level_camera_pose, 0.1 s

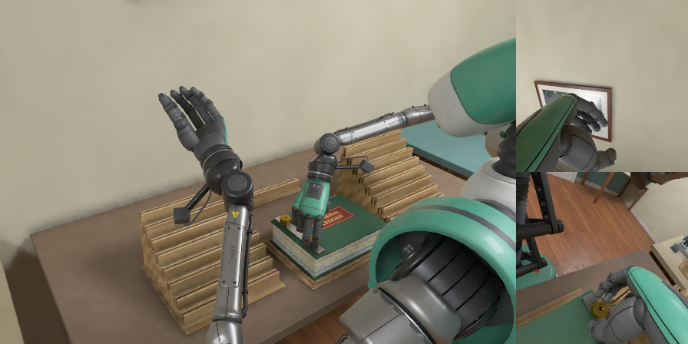R 148 639 845, 1 100 0, -38 0 -93, 35, tips 15 22 125, 23 72 126, 6 72 126, -10 40 66, -21 39 59. L -152 268 743, -62 -73 28, -5 -32 -94, 34, tips 15 -22 125, 21 -71 125, 4 -72 126, -13 -72 121, -28 -74 110. Base. Camera 738, 1 48 88, 100 -2 0
R537660461501600500462500407035t500500500i500500500m500500500r500500500l500500500 L462567436438427528495468406034t500500500i500500500m500500500r500500500l500500500 B500500500

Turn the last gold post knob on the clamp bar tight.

R537660461501600500511500401035l501501500 Lm500499500
